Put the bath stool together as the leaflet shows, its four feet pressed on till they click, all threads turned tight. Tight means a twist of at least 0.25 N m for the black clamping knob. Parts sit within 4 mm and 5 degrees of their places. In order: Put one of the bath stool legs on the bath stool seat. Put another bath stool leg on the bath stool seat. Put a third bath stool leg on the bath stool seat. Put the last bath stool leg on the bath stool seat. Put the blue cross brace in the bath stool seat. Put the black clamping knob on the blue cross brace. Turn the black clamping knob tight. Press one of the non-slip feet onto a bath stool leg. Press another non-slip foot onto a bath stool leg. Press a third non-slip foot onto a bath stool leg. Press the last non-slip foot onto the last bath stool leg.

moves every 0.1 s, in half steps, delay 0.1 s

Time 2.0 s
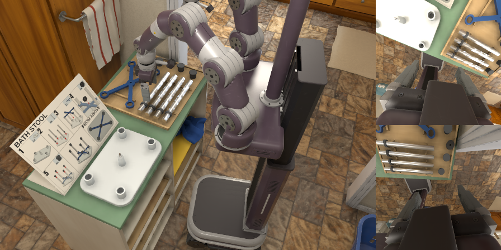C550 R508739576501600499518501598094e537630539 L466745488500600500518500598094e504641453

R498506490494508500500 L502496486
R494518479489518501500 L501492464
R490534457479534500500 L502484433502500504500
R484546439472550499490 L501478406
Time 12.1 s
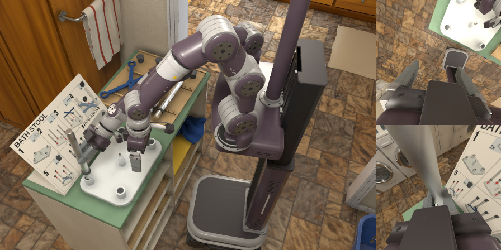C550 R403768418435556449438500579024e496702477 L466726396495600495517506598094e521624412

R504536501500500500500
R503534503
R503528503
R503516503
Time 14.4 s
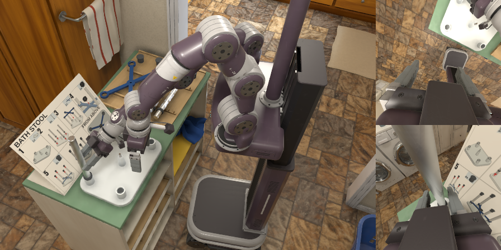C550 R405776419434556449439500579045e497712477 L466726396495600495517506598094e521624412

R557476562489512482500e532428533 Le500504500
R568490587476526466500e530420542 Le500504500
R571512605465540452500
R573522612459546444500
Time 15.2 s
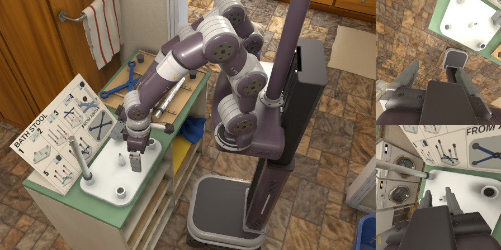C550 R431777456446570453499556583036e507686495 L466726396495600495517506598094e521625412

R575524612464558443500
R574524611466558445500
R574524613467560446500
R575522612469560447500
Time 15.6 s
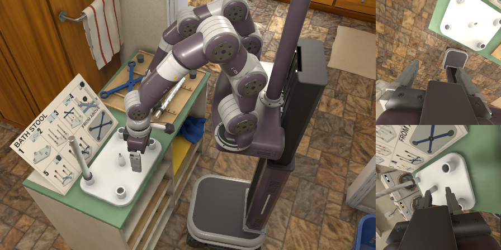C550 R446782479455577455553564556036e506677506 L466726396495600495517506598094e521625412

R575522612470562446500
R575522609472562447500
R577522610472564447500
R574520608472564447500
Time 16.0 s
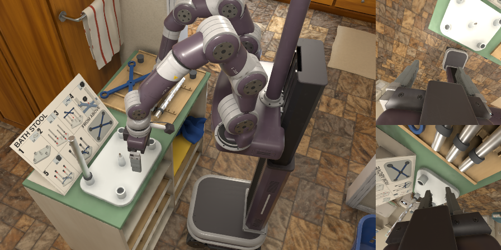C550 R461786502465582455589544511036e503673521 L466726396495600495517506598094e521625412

R574522605472562447500
R569526598473558451500
R561530586477552459500
R540534552487532476500
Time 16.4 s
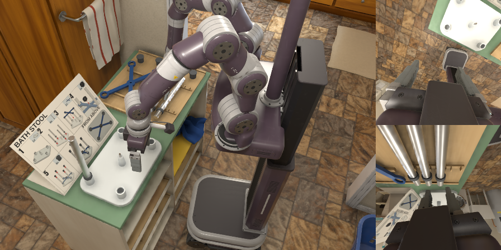C550 R475791522474583451593509465036e503674541 L466726396494600495517506598094e521625412

R517534520496512489500
R506522502
hold
hold
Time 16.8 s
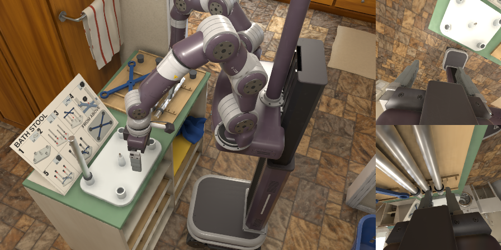C550 R478797527476583450590500456036e504680549 L466726396495600495517506598094e521625412

hold
hold
R500498500
R502500501
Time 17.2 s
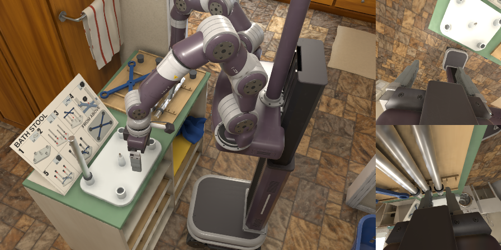C550 R479796527476583450590500456036e504680549 L466726396495600495517506598094e521625412

R507504511
R512512520
R517522533
R519534537
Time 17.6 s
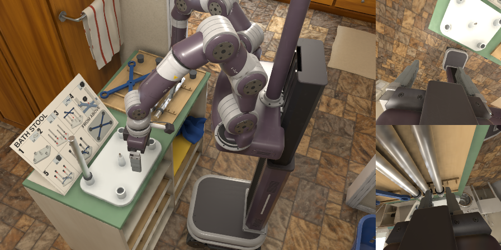C550 R480798530476583450590500456036e505682551 L466726396495600495517506598094e521625412

R513542527
R507544511500500500500
R503538500
R501530498
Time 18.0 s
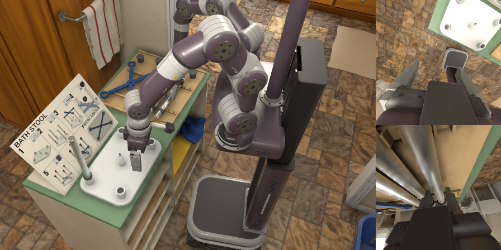C550 R482807534476583449590499457036e506690555 L466726396494600495517506598094e521625412

R501518498
hold
hold
R501498498500500500464
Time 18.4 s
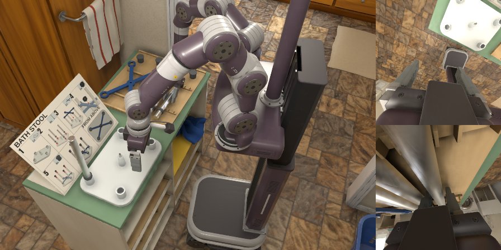C550 R482811534476583449590499456036e506694556 L466726396495600495517506598094e521625412

R501498498
hold
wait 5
R500498497
hold
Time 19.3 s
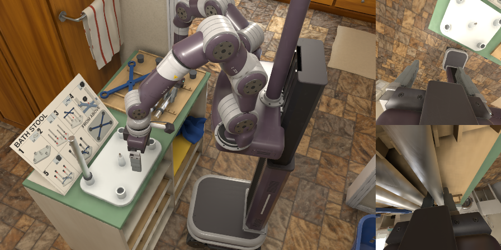C550 R482811534476583449590499456026e506694556 L466726396495600495517506598094e521625412

hold
hold
R501484498
R501466498
R499446492502496504500
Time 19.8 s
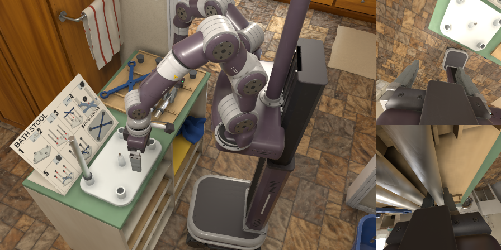C550 R481810534476583449590499456026e506693555 L466726396495600495517506598094e521625412

R495436478502488510500
R483440443509468523500
R472452410513448537500
R464460391515436547500
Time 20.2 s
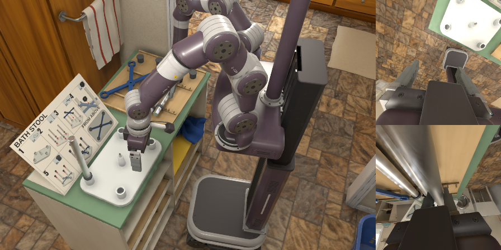C550 R480798529474583450594508466026e506682550 L467726396495600495517506598094e521625412

R461460385514432551500e488478416
R462460381511432552500e488482416
R464462382511432552500
R464462382510432553500
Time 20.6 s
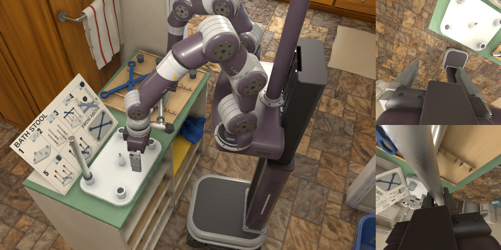C550 R472791506471579446590542513026e503677532 L466726396495600495517506598094e521625412

R464458382509432555500
R465458381507432553500
R464460382507434553500
R464460379507434556500
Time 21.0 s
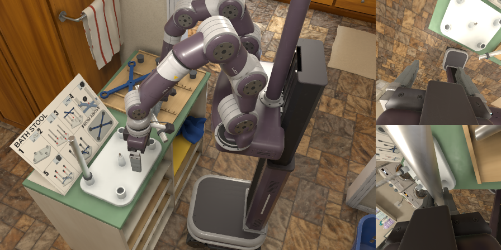C550 R464783482471573438552567553026e503675516 L466726396495600495517506598094e521625412

R464460379506434558500
R465460381506436558500
R467460382507438559500
R467460382506440561500
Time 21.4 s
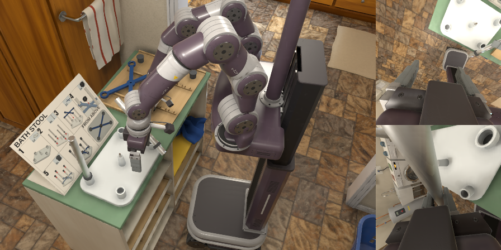C550 R456776457475566429494572569026e504677503 L466726396495600495517506598094e521625412

R465460381506440561500
R465460381506440563500
R467460382508440565500
R465462384508442565500
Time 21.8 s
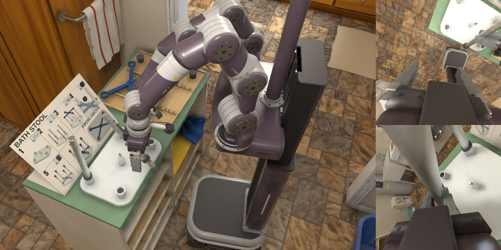C550 R449768432480560423438553557026e503681492 L466726396495600495517506598094e521625412

R467462385506444563500
R470468393505448559500
R473478409504456551500
R483500443503474534500
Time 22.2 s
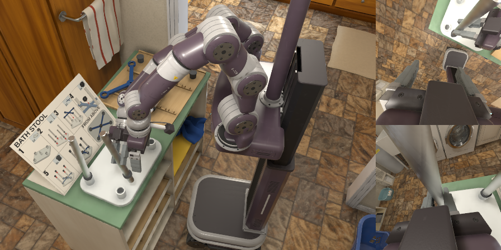C550 R441762408487557419405515526026e500689481 L466726396494600495517506598094e521625412

R494516479500490516500
R500514500
hold
hold
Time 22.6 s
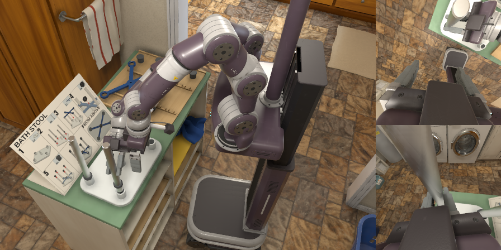C550 R439764401489556418401500514026e498696477 L466726396495600495517506598094e522625412

hold
hold
hold
hold
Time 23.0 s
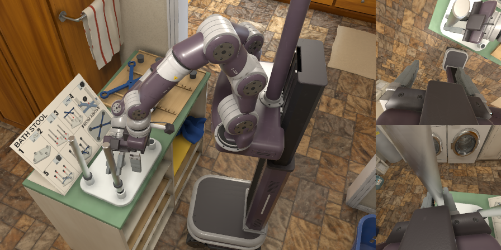C550 R439764401489556418401500514026e498696477 L466726396495600495517506598094e521625412

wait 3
R503498503
hold
hold
R503496503
hold
R502500504
R502508507
R502514507497500500500
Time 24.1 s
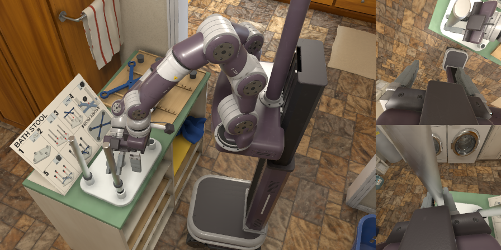C550 R439764401489556418401500514026e498696477 L466726396495600495517506598094e521625412

R502516504
R502520501
R503528500
R504534501
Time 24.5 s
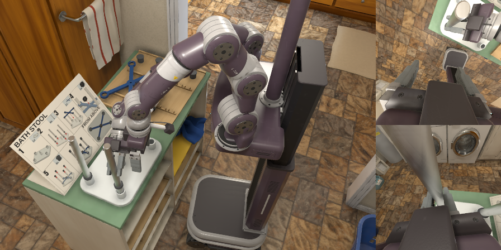C550 R439768402489556418401501514026e497700478 L466726396495600495517506598094e521625412

R503536503
R500532503
R502524501
R502512501
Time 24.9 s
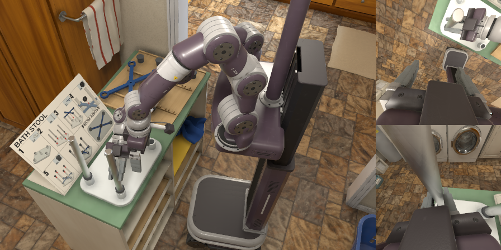C550 R439776402489556418401501514026e497707477 L466726396495600495517506598094e521625412

hold
hold
hold
R503502503503500500519
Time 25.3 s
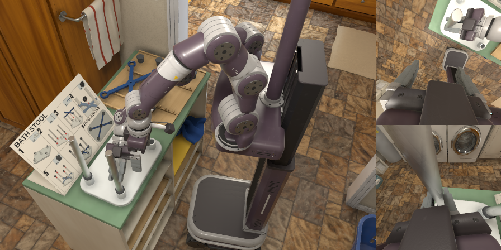C550 R439777402489555417401500514026e497708477 L467726396494600495517506598094e521625412

R503498503
hold
R503494503
hold
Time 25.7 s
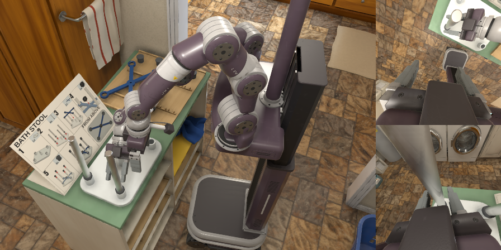C550 R438777402489556418401501514045e497707477 L466726396495600495517506598094e521625412

hold
hold
hold
R504490514
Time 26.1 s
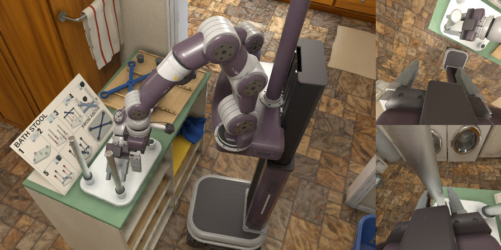C550 R439776402489556418401500514045e497707477 L466726396495600495517506598094e521625412

R507480529498502499500
R511472552498506493500
R514472573499514483500
R519486592496530465500
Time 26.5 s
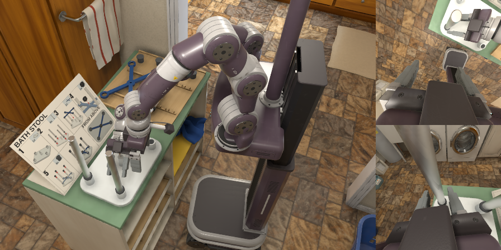C550 R440774407488556418401502516045e498702480 L466726396495600495517506598094e521625412

R522504603492546448500
R524514607491554440500
R524516607491556437497
R526516609491556437500
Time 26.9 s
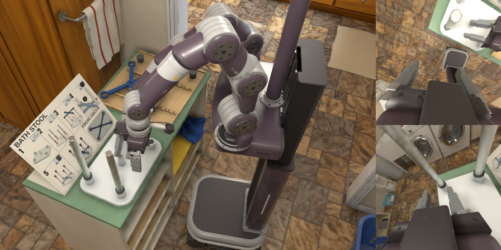C550 R444773427482557420416533542045e501692490 L466726396495600495517506598094e521625412

R526518609491556437494
R526518609491558437500
R526518609491560440500
R526518609490560441500
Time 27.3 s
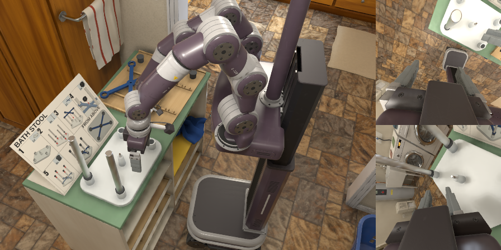C550 R448777450476561424462566565036e502685501 L466726396495600495517506598094e521625412

R526518609490560441500
R526518609491562443500
R526518609490564444500
R526518609490564444500
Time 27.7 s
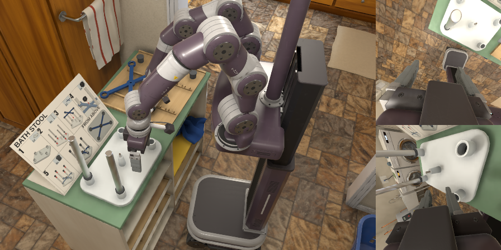C550 R453781472470567432520574564036e503680511 L466726396495600495517506598094e521625412

R526520609490564444500
R524518607489564446500
R527518607489566446500
R528518608489566446500
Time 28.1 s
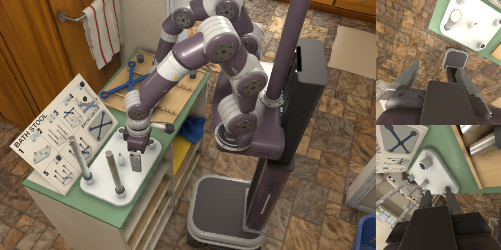C550 R458784494469573440571560536036e502678523 L466726396495600495517506598094e521625412

R528518608489566448500
R528518606487566447500
R528520603486566449500
R526524596488560453500
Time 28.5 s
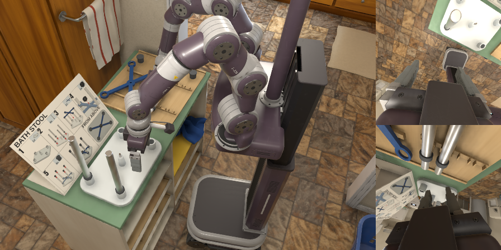C550 R464788515471580447595529492036e502677537 L466726396494600495517506598094e521625412

R523528580490550460500
R515532550494532474500
R506532521
R502520504501504498500
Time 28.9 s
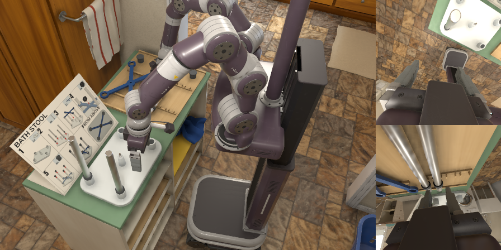C550 R468794531476583449591500458036e502681548 L466726396494600495517506598094e521625412

hold
hold
R503498500
hold
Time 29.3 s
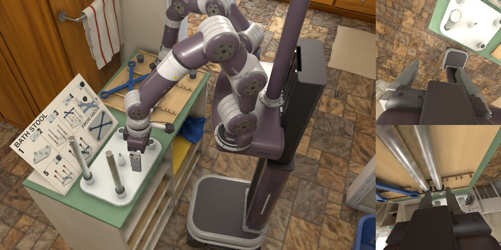C550 R468797532476583450590500456036e502683549 L466726396495600495517506598094e521625412

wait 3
R501498498
R501498496
hold
hold
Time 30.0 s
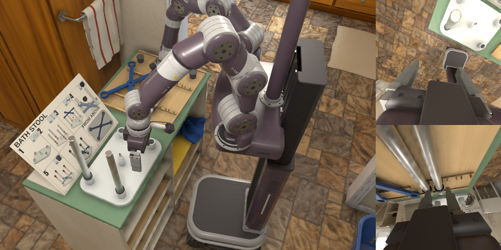C550 R468797532476583450590500456036e502683549 L466726396495600495517506598094e521625412

hold
R507504511
R512512523
R517524533
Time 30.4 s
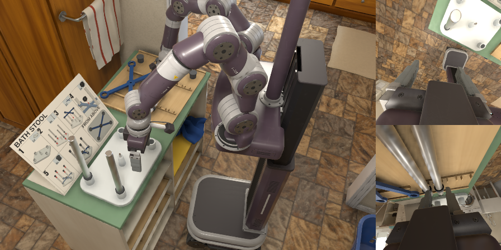C550 R468797532476583450590500456036e502683549 L466726396495600495517506598094e521625412

R518534534
R513542524e496540526
R507544511500500500500
R503538500
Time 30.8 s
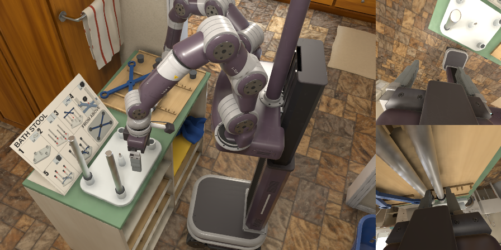C550 R471804538476583449590500456036e503690555 L466726396494600495517506598094e521625412

R501530498
R501516498
hold
hold
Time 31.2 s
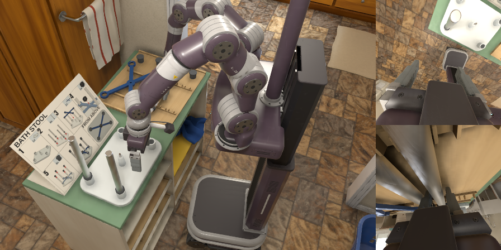C550 R471811538476583449590499456036e502696556 L466726396495600495517506598094e521624412

R501498498500500500464
hold
hold
hold
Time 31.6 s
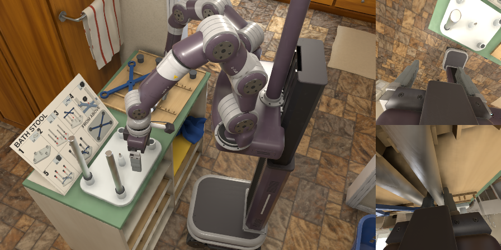C550 R472811538476583449590499456027e502696555 L466726396495600495517506598094e521624412

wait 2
R503482500
R501466498
R498446496503496503500
R495436490503490508500
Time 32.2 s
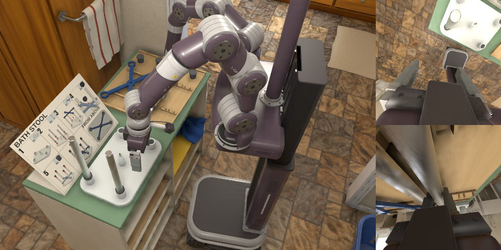C550 R471808539476583450590500456026e502693555 L466726396495600495517506598094e521624412

R484438473509472523500
R471450454514452539500
R462456443521442549500
R458458441521440552500
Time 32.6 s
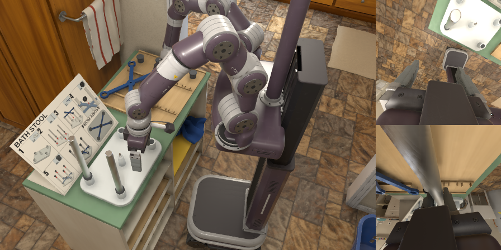C550 R468796534472582451595517474026e503682550 L467726396495600495517506598094e521624412

R460456439523440554500
R460456439523440554500
R460456439523440554500
R460458439524440552500
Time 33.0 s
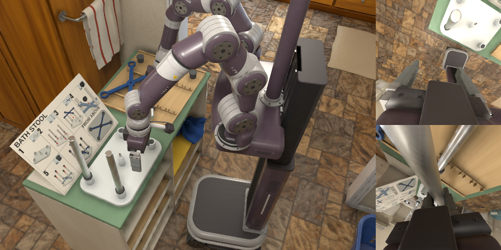C550 R459788521463579450583552520026e503677539 L466726396495600495517506598094e521624412

R460458439525440553500
R461458441525442553500
R461456441527444555500
R460456439529444556500
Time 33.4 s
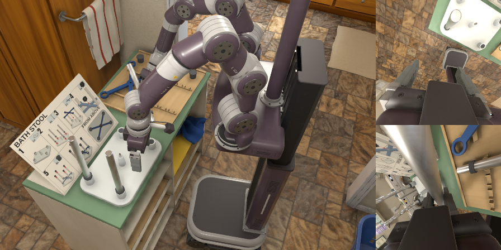C550 R450779509457573447542568560026e505675530 L466726396495600495517506598094e521624412

R460456439529444556500
R463456439529446556500
R463456439529448556500
R463458439531448556500
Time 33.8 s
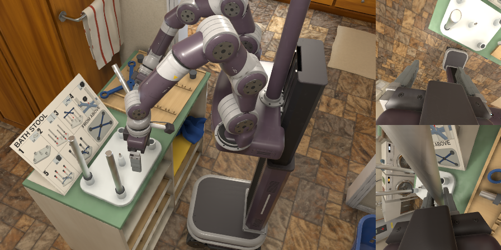C550 R442771496451566443486559580026e507674522 L466726396495600495517506598094e521624412

R461458438533448557500
R463458439533450557500
R467466446530456552500
R471476454528462545500
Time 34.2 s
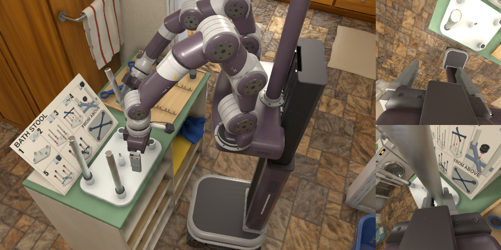C550 R433763483448559439439524575026e509676515 L466726396495600495517506598094e521624412

R482498472516478527500
R495516490507492511500
R502516501500498503500
hold
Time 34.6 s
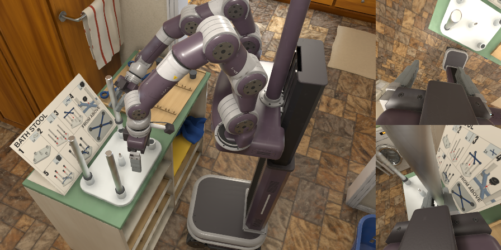C550 R429762476447556437424500565026e508679512 L466726396495600495517506598094e521624412

hold
hold
hold
hold
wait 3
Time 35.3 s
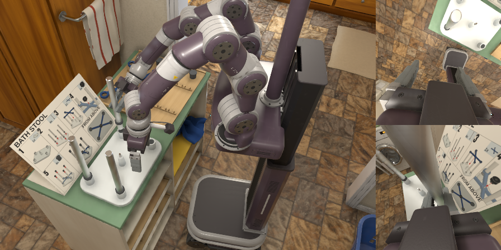C550 R429763477447556437423500564026e508680512 L466726396495600495517506598094e521624412

R504498501
hold
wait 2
R502506501
R503514503498500499500
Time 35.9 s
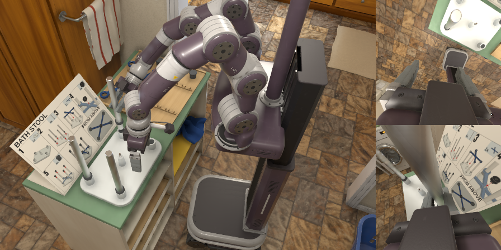C550 R429763477447556437423500564026e508680512 L466726396495600495517506598094e521624412

R503518503
R502516501
R502516501
R502518501
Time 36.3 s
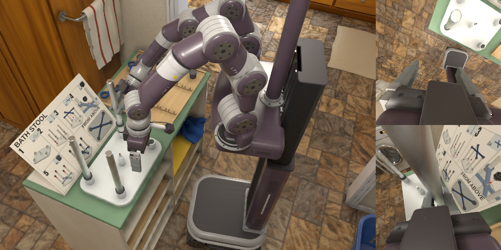C550 R429767477448556436423501564026e507683512 L466726396495600495517506598094e521624412

R503526500
R503532500
R502534501
R503532503
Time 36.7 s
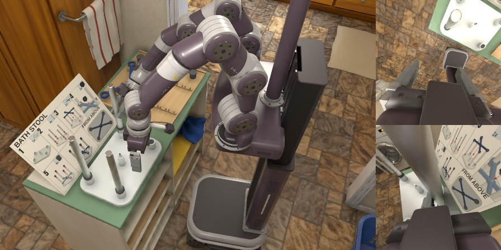C550 R429773477448556436423501564026e505688512 L466726396495600495517506598094e521624412

R503522503
R502514501
R503506500
R504506501
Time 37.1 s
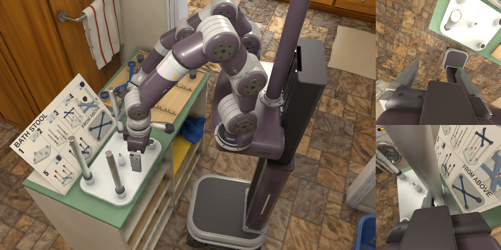C550 R429777477447556436423501564026e504692513 L467726396494600495517506598094e521624412

hold
hold
R504502501501500498519
R504500501
